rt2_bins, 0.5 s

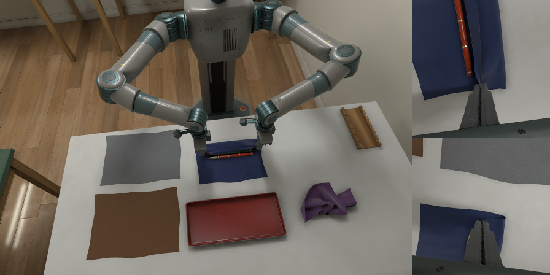R 592 -154 894, 0 0 -100, -100 2 0, 2. L 597 107 895, 0 0 -100, -100 2 0, 2. Base. Camera 1136 -133 1934, -51 1 -86, 11 99 -6

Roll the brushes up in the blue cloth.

0 116 127 146 128 128 128 252 115 129 150 128 128 128 253 128 128 128
